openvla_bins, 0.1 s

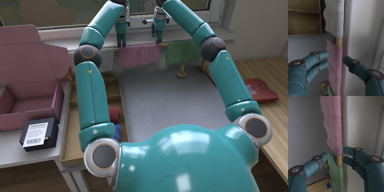R 65 -302 1032, -6 44 90, -17 -89 42, 29, tips 0 -23 145, 12 23 147, -12 22 147. L -116 -277 1003, -8 44 90, -13 -89 43, 29, tips 0 24 146, 12 -22 147, -12 -22 146. Base. Camera 721, 0 -76 -65

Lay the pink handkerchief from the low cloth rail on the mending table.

128 127 128 129 128 126 58 128 128 128 128 128 128 128 128 128 129 128 128 128 127 126 58 128 128 128 128 128 128 128 128 128 128 128 128
